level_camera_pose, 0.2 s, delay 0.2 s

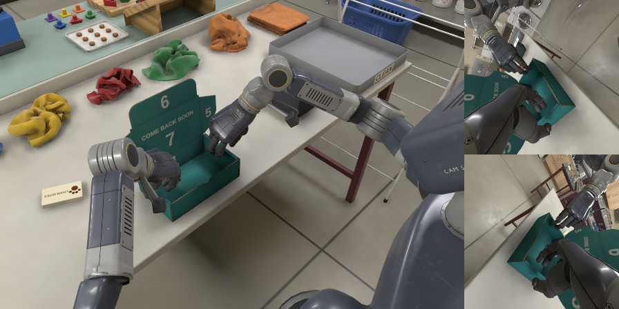R -16 677 729, -19 94 30, -75 6 -66, 31, tips 14 24 124, 24 70 125, 6 70 125, -10 40 66, -21 39 60. L -168 678 589, -28 94 21, -72 -6 -69, 31, tips 15 -24 124, 23 -69 126, 6 -70 125, -10 -40 66, -21 -39 59. Base. Camera 1555, 0 69 72, 100 0 0
R496669432481594530425506434031t500500500i500500500m500500500r500500500l500500500 L458669397472594521428494431031t500500500i500500500m500500500r500500500l500500500 B500500500

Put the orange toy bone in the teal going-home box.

R503663441490596527407501462034t501498500i500501500m500502500
